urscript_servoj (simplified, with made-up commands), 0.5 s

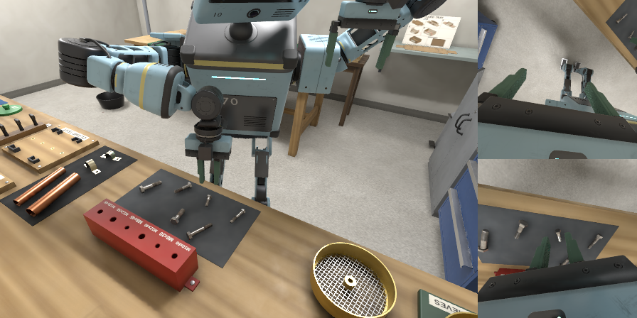R joints 135 22 -105 115 -91 77 -86, 449 -52 62, 16 0 -99, 3 100 1, 29. L joints 28 129 43 116 -38 99 -132, 323 287 352, 0 0 -100, 0 -100 0, 110. Torso joints 355. Base. Camera 968 60 504, -81 -5 -58, -8 100 2
right: servoj([2.3571, 0.3913, -1.8259, 2.0037, -1.5910, 1.3353, -1.5025])
right: rq_move(188)
left: servoj([0.4815, 2.2572, 0.7504, 2.0307, -0.6561, 1.7261, -2.3091])
left: rq_move(0)
set_torso([0.355])
set_base([0.000, 0.000, 0.0000])

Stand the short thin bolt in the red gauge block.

right: servoj([2.2914, 0.3788, -1.8691, 1.9794, -1.6706, 1.2963, -1.4956])
set_base([0.000, 0.000, 0.0003])
